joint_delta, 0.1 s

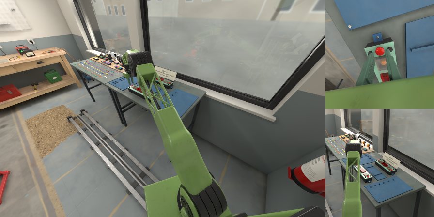R joints -11 59 51 0 71 -25, 1100 208 893, 0 0 -100, 58 -81 -1, 27. Torso joints 546. Base. Head -16 42. Camera 20 172 1474, 71 -20 -67, -28 -96 0

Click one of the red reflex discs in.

R500501504500495500473 B500500500
